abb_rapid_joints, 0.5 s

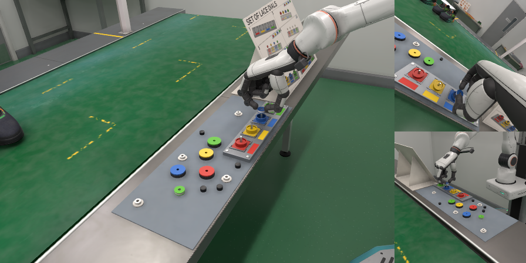R joints -4 2 116 1 26 -18, 632 77 47, 4 0 -100, 99 16 4, 7, tips 24 45 155, 25 84 157, 9 62 97, -14 58 86, -30 57 78. Torso joints 312. Camera 183 839 551, 57 -61 -55, -76 -65 -6
MoveAbsJ [-4.3,2.3,116.1,1.3,25.9,-17.7], vmax, fine, tool0;
g_MoveTo 6.7;
Set_thumb [24.1,44.9,155.1];
Set_index [25.2,84.2,157.3];
Set_middle [9.1,61.6,97.3];
Set_ring [-13.7,57.9,86.4];
Set_little [-30.4,56.9,78.2];
Set_torso [311.9];

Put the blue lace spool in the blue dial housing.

MoveAbsJ [-4.3,2.9,116.9,2.2,24.2,-17.8], vmax, fine, tool0;
g_MoveTo 0.0;
Set_thumb [24.4,48.4,153.9];
Set_index [25.7,81.6,155.7];
Set_middle [9.0,61.6,97.2];
Set_ring [-13.8,58.1,86.1];
Set_little [-30.1,56.9,78.9];
